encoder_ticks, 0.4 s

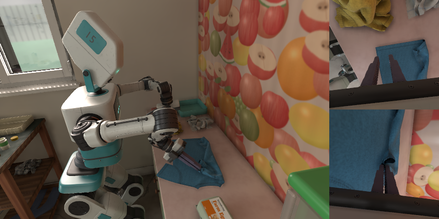R joints 104 18 -135 122 -140 88 53, 500 -186 26, 72 -33 -61, 55 -26 79, 4. L joints 85 30 -77 111 82 -98 -20, 434 87 107, 14 -2 -99, 98 -15 14, 28. Torso joints 219. Base. Camera 279 -899 701, 10 90 -43, 99 -15 -8
3234,2254,514,3439,456,3046,2654,4,3019,2391,1167,3307,2981,932,1821,28,219,0,0,2048

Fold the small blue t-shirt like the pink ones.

3244,2258,515,3439,461,3044,2644,28,3019,2391,1167,3307,2981,932,1821,28,219,0,0,2048
